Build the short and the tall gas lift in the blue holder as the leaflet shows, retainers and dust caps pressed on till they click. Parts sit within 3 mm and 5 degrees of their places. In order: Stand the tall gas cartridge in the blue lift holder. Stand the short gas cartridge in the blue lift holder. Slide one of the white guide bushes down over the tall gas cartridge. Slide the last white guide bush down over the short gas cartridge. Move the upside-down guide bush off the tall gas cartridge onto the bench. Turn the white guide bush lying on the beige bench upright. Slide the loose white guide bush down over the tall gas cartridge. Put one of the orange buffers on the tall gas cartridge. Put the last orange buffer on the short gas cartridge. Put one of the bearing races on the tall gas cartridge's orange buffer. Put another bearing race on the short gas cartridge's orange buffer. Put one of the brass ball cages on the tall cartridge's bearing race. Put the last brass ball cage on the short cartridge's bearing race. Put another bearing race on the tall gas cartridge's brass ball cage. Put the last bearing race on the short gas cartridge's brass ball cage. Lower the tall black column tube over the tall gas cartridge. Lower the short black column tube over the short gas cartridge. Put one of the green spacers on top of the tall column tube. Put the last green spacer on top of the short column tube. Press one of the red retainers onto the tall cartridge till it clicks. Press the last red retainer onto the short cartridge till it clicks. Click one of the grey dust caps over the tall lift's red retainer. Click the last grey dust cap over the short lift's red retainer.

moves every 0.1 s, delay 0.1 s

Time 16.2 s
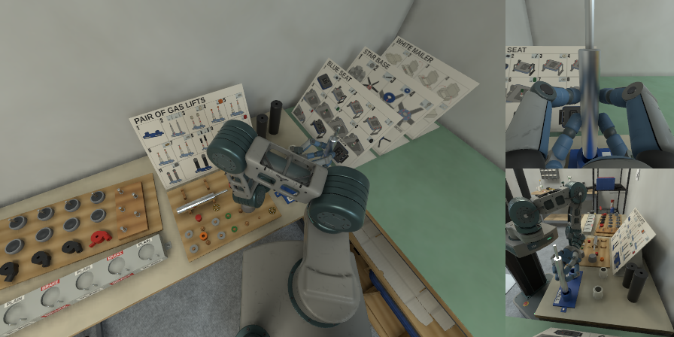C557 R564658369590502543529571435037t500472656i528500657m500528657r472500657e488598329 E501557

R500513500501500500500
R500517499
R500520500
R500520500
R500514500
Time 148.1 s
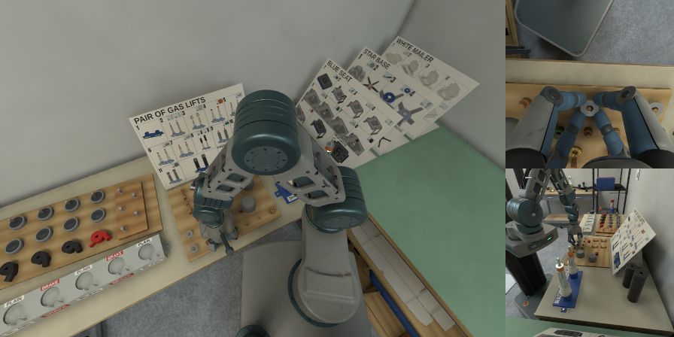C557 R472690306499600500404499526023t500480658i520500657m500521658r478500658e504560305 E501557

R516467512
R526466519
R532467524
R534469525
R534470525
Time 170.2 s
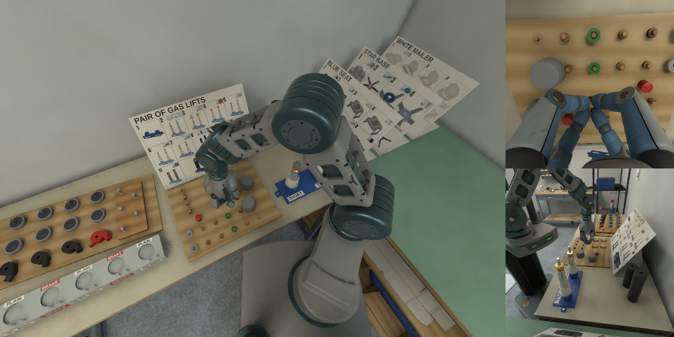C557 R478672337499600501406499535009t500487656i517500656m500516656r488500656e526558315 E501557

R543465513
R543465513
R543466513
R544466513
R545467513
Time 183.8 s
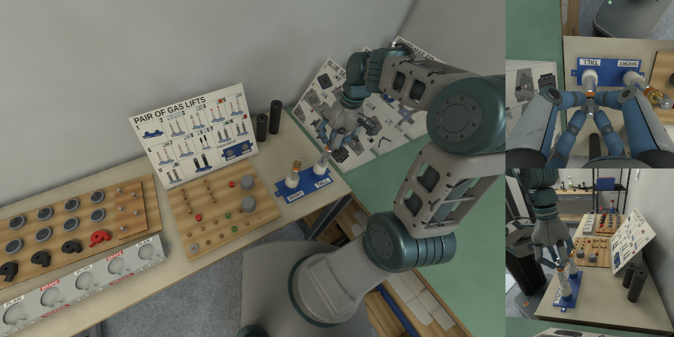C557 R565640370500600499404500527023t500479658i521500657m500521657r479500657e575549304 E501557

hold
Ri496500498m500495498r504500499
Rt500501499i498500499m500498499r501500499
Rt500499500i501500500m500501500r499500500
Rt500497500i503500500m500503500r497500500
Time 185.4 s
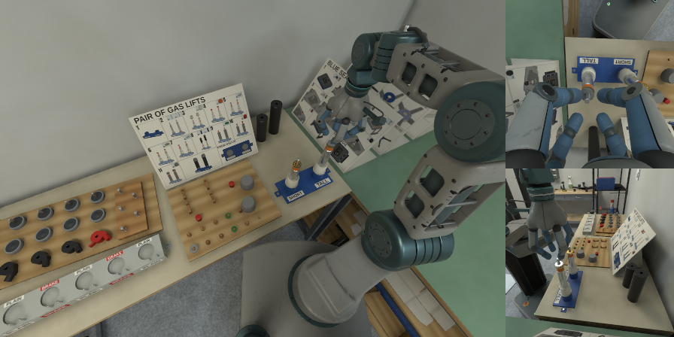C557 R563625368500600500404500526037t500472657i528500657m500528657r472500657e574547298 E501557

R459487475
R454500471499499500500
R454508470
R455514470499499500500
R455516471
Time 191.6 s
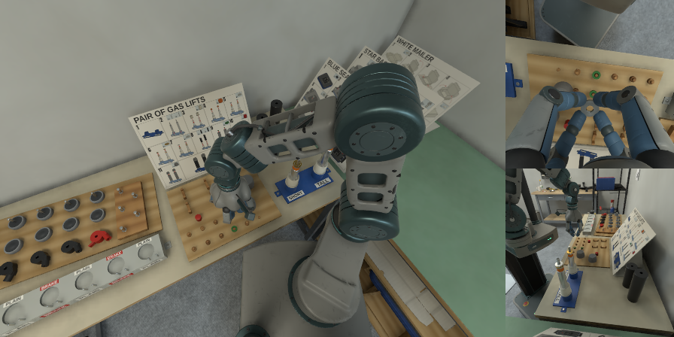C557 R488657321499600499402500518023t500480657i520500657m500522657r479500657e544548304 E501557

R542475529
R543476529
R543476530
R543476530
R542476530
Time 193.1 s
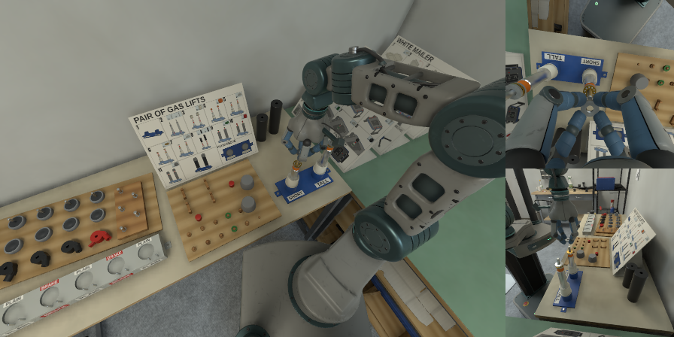C557 R537634355500600499402500518023t500480657i520500657m500522657r479500657e569545295 E501557

R499509500
R500518500
R500519501
R500515500
R500513500
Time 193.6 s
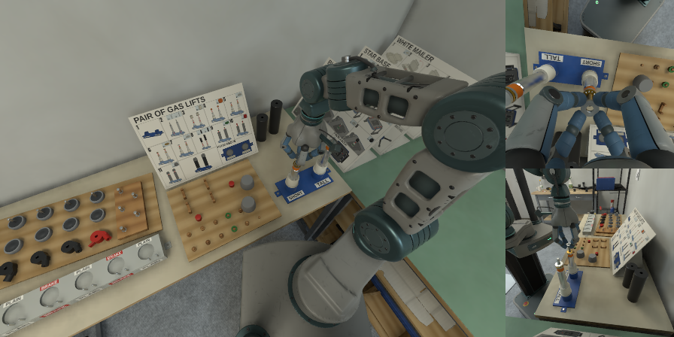C557 R537641355500600499402500518023t500480657i520500657m500522657r479500657e568546297 E501557

R500513500
R500515500
R500516500
R500511500
hold
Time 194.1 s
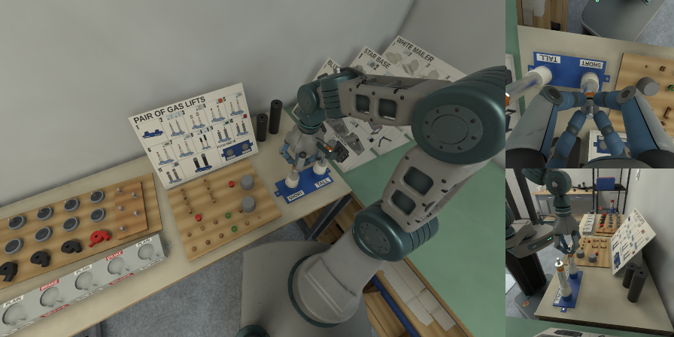C557 R537649355500600499402500518023t500480657i520500657m500522657r479500657e566547301 E501557

hold
hold
Rt500502499i497500499m500497499r503500499
Rt500499500i501500500m500499500r501500500
Rt500498500i502500500m500502500r498500500
Rt500496500i504500500m500504500r496500500
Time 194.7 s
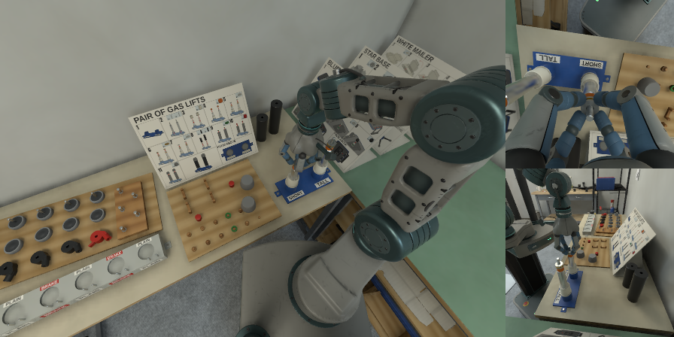C557 R537649355500600500402500518025t500478657i522500657m500522657r478500657e566547301 E501557

Rt500493500i506500500m500507500r493500500
Rr495500500
Ri504500500m500503500
hold
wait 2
R500485500t500488500i512500500m500512500r487500500
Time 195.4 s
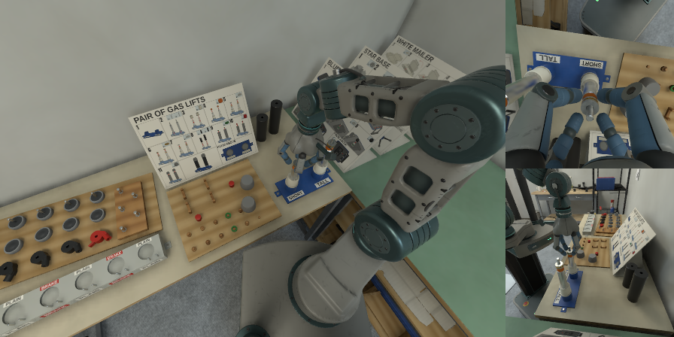C557 R537649355500600500402500518038t500472657i528500657m500528657r472500657e566547301 E501557

R500468501t500485500i515500500m500515500r485500500
R498459509501501500500t500488500
R496461520502501500500
R494472536502501500500m500502500
R492484547503501500500
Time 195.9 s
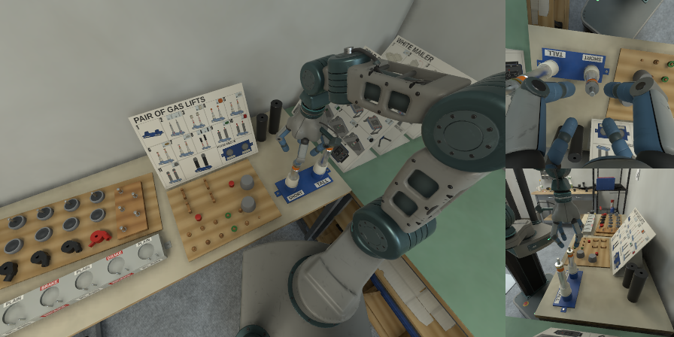C557 R536634359500600501402500519066t500458658i542500657m500542657r458500657e568546298 E501557

R491494553504502500500e484509537
R491499554504502500500
R492503554505502500500
R491506555506502501500
R490507554506502501500
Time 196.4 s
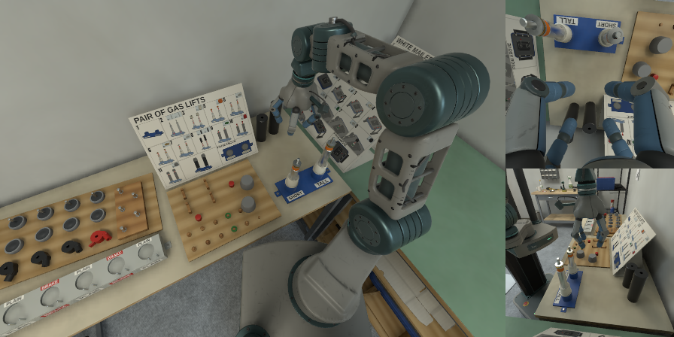C557 R531630388500600508402498522067t500457658i543500657m500543657r457500657e557552320 E501557

R492507553506501501500
R491509554505501500500
R491511554505502500500
R491513553505502500500
R492515551505502501500
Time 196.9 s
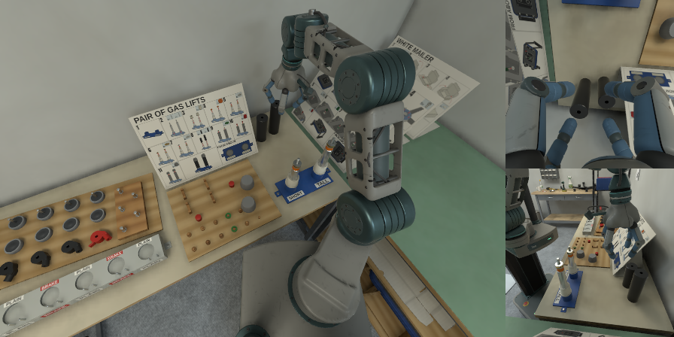C557 R526634414499599514403495524067t500457658i543500657m500543657r457500657e550560336 E501557

R493518541505501501500
R495519528
R498511514
R499504505502501500500
R500501501
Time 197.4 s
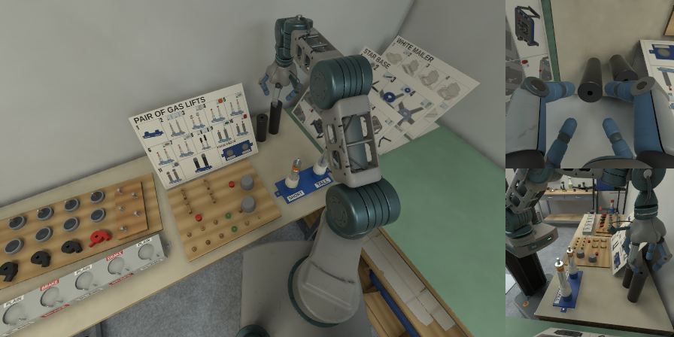C557 R523642432498598520404493526067t500457658i543500657m500543657r457500657e543570350 E501557

hold
hold
R501514502e503508503
R501527503
R501532503
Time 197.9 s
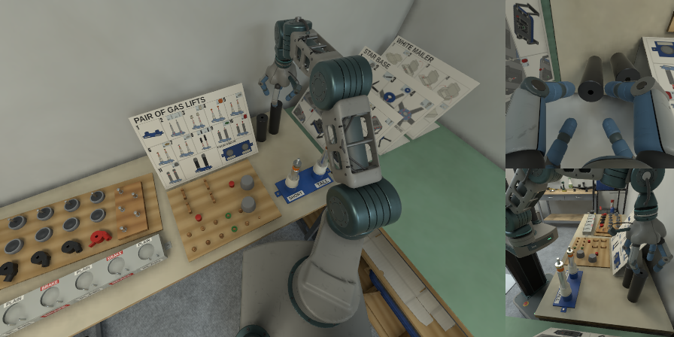C557 R523644433499598521404493526067t500457658i543500657m500543657r457500657e544572350 E501557

R499530501
R499529499
R501528500
R501523500
R500518500
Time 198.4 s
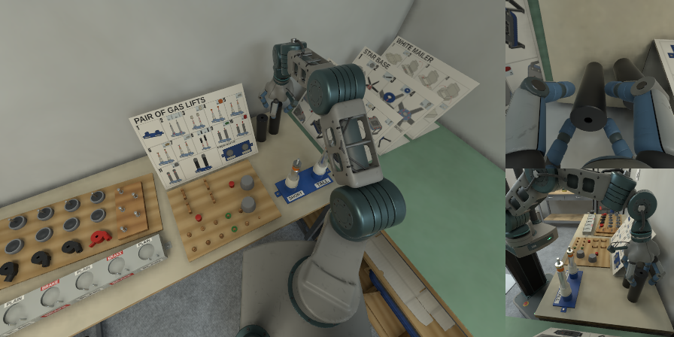C557 R523662433499598520404493526067t500457658i543500657m500543657r457500657e544578354 E501557

R500509500
hold
hold
hold
hold
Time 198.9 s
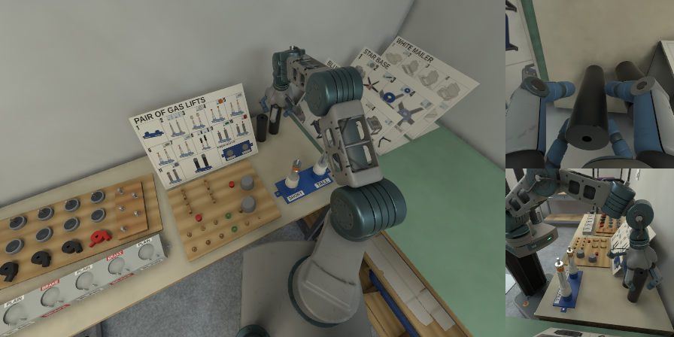C557 R524665433498598521404493526066t500457658i543500657m500543657r457500657e544579354 E501557

Rt500505500i495500500m500496500r504500500
hold
Rt500505500i495500500m500496500r504500500
Rt500505500i495500500m500496500r504500500
Rt500505500i495500500m500496500r504500500
Rt500505500i495500500m500496500r504500500
Rt500505500i495500500m500496500r504500500
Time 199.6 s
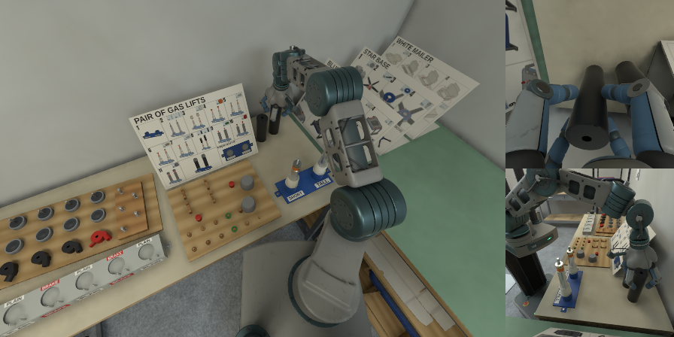C557 R524665433498598521404493526053t500465658i536500657m500537657r463500657e544579354 E501557

Rt500505500i501500500m500496500r504500500
Rt500499500i501500500m500496501r504500501
Rm500501500r504500500
Rt500502500i498500500m500499500r501500500
Rt500509497i489500496m500491496r509500496
Rt500515495i481500493m500482493r517500493
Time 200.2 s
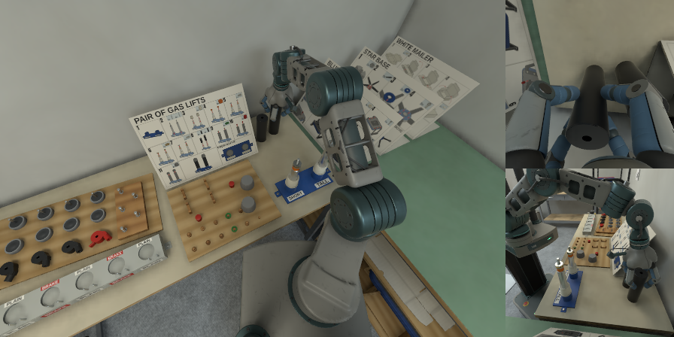C557 R524665433498598521404493526045t500469658i534500657m500533657r469500657e544579354 E501557

Rt500517493i476500490m500476490r523500490
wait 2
R501486498m500478491
R504471494
R511459484
R517456474
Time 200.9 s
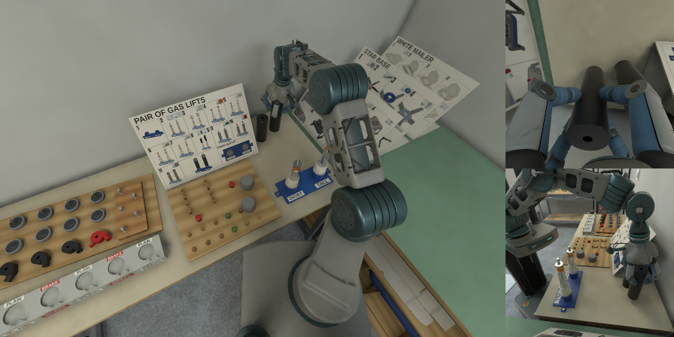C557 R526656430498598521404493526043t500470657i533500657m500532657r470500657e546573349 E501557

R521456469
R522457467499501500500
R522458466e521476464
R522459465499501500500
R523460465
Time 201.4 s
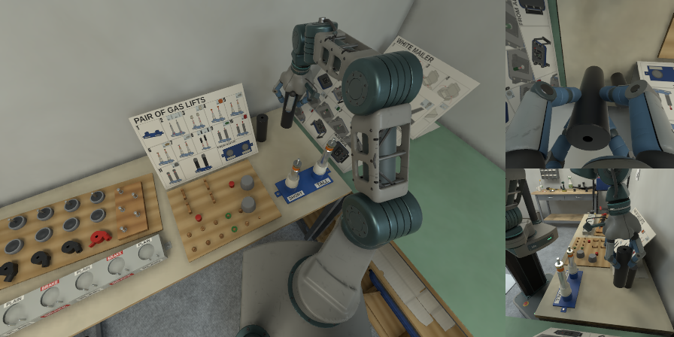C557 R537634413499598521404493527043t500470657i533500657m500532657r470500657e557558331 E501557

R523460465499501500500
R523461465499502500500
R523461465
R523461465
R524462464500501500500
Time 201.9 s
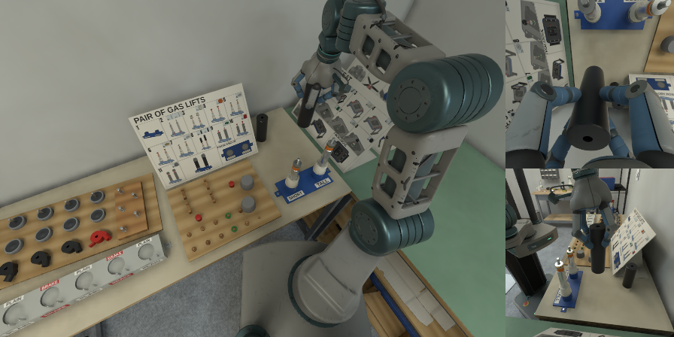C557 R549614395499598521405493529043t500470657i533500657m500532657r470500657e566549311 E501557

R524463463
R525465462499501499500
R526470460
R526479460499501500500
R520495469
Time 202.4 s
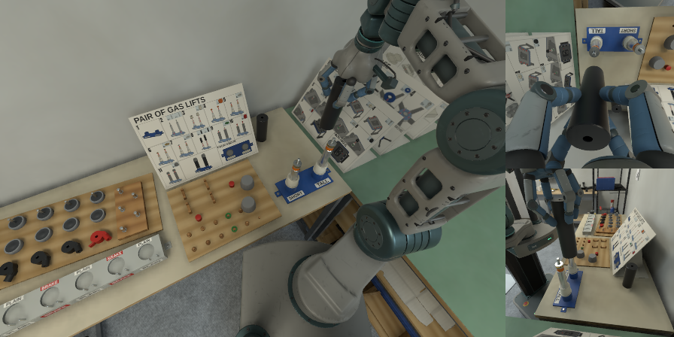C557 R563598375500598521405493530043t500470657i533500657m500532657r470500657e574545291 E501557

R512509482499501500500
R505511493
hold
hold
hold
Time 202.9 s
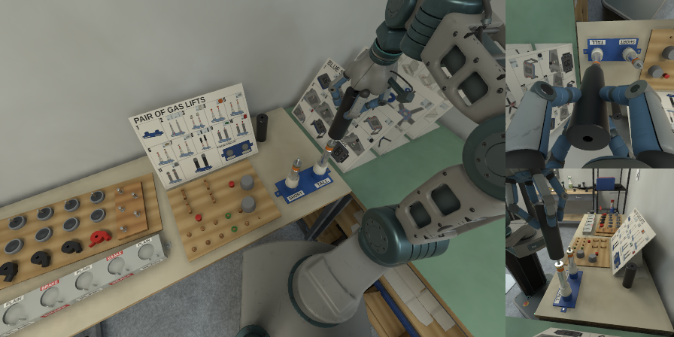C557 R566601370500598521405493531043t500470657i533500657m500532657r470500657e576545285 E501557

hold
R499513500499500500500
R498528500498500501500
R499539500498500501500
R500542500
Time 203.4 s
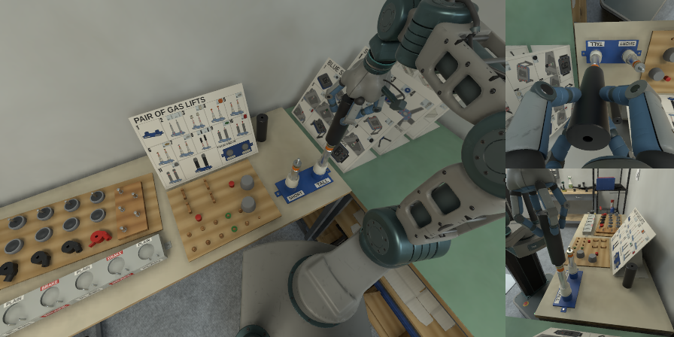C557 R565609370499598519405493531043t500470657i533500657m500532657r470500657e576545286 E501557

R500544499
R500544499
R500543499
R501541499i477501491m499478491r521501491
R501533499
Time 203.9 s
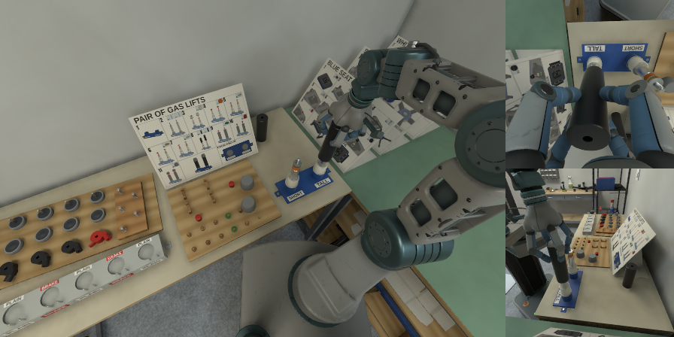C557 R565635370499598518405493531043t500470657i533500657m500532657r470500657e576546291 E501557

R500523500e502503509
R500516500
R501514499
R500514499
R500513500
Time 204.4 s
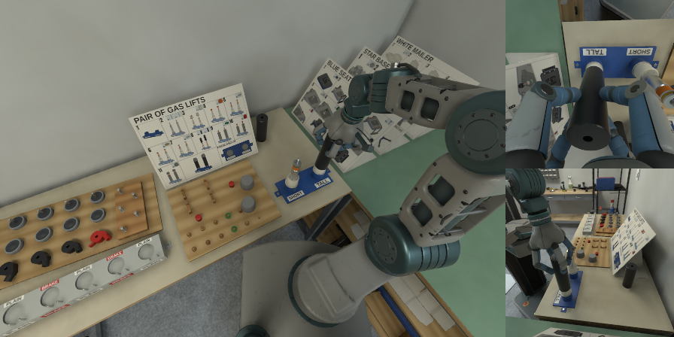C557 R566646370499598518405493532043t500470657i533500657m500532657r470500657e576547296 E501557

R500513499
R500513499
R500508500i477501490m499478491r520501491
hold
Ri477501490m499478491r520501491
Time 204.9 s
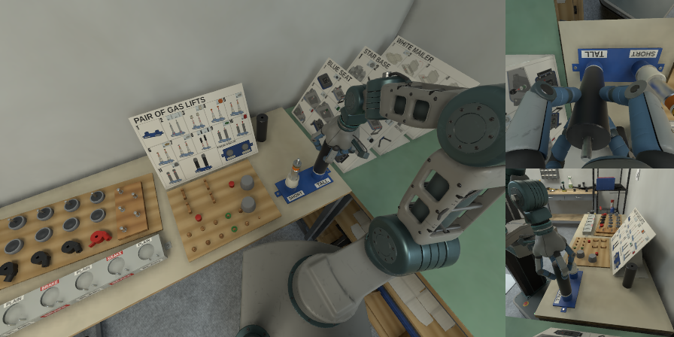C557 R566652370499598518405493531043t500470657i533500657m500532657r470500657e575548298 E501557

Ri477501490m499478491r520501491
R500499499t500516493i477501490m499478490r520501491
R500500499t500508497i488501496m499489496r510501496
R500500500t500500501i501500500m500500501r500500501
Rt500498500i502500500m500502500r498500500
Rt500496500i504500500m500504500r496500500
Rt500491499i508500499m500508499r492500499
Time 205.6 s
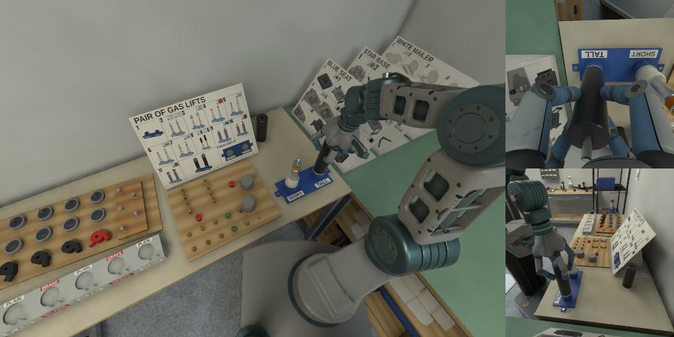C557 R566652370499598518405493531047t500468658i535500658m500534658r468500658e575548299 E501557

Rt500491500i508500500m500508500r492500500
Rt500494500i504500500m500504500
hold
Ri499500500
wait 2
R500483500t500499500i501500500m500502500r498500500
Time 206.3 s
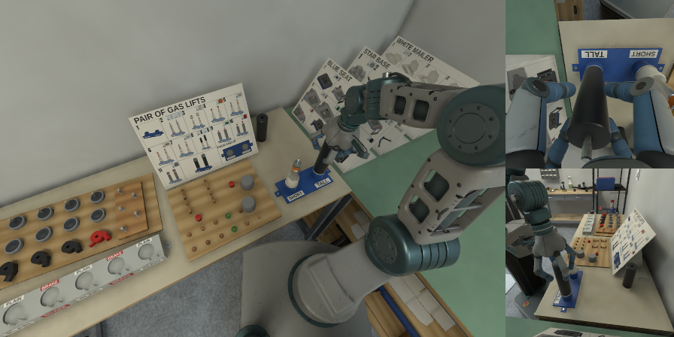C557 R566652370499598518405493531063t500459657i542500657m500541657r460500657e575548299 E501557

R500466500
R500454500
R499451501
R493452506499501500500
R486458513498502501500
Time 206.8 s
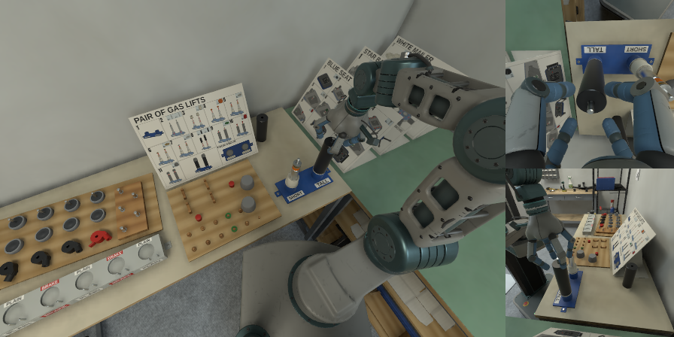C557 R565634370499598519405493531066t500458658i542500657m500543657r458500657e576546291 E501557

R474475525497502502500
R464494534496502502500
R458508539495503502500
R458514539496503503500
R460517537496503503500
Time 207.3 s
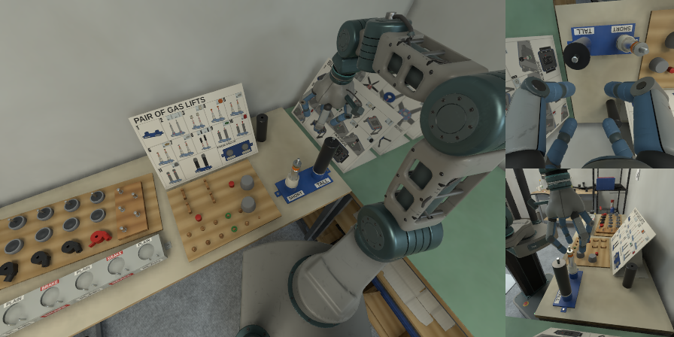C557 R551624383497599513407492536066t500458658i542500657m500543657r458500657e569547305 E501557

R460518536496503503500
R460520537496503503500e479522547
R460521537497504504500
R462522536497504504500
R461523536497503504500
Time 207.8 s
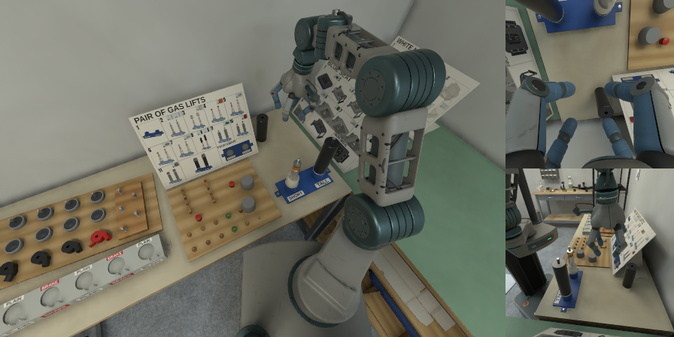C557 R529634402492600505410491542066t500458658i542500657m500543657r458500657e557557332 E501557

R462525535497503503500
R465526533497503503500
R472527526498502503500
R481525518499502502500
R491514509
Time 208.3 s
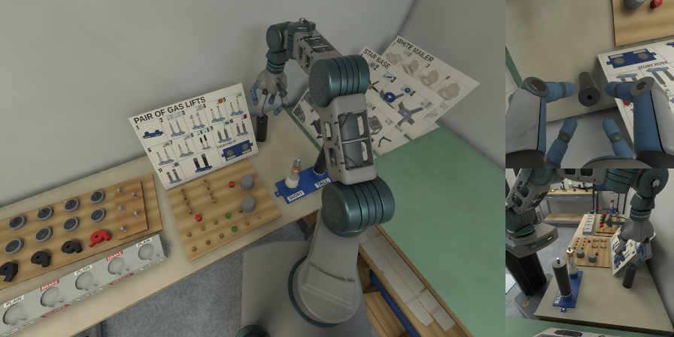C557 R511647419488599498413490547066t500458658i542500657m500543657r458500657e543573354 E501557

hold
hold
hold
hold
R501511501
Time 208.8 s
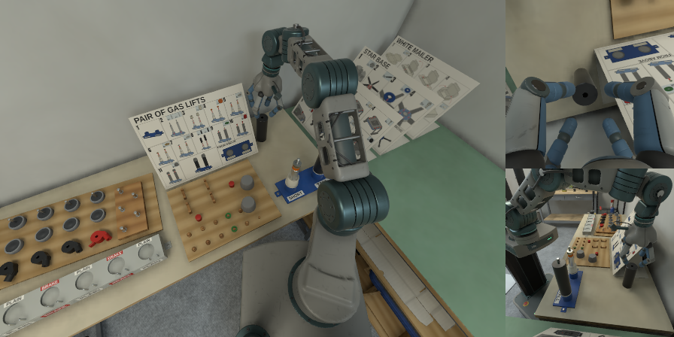C557 R508651421487599499413489548066t500458658i542500657m500543657r458500657e541576356 E501557

R503522501
R502527501
R501526500
R500525500
R500524500
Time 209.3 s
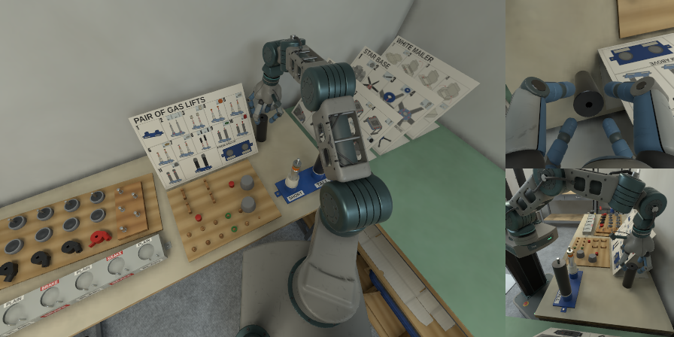C557 R509662422487599498413489548066t500458658i542500657m500543657r458500657e541580358 E501557

R500519500
R500515500
R500508500
hold
hold
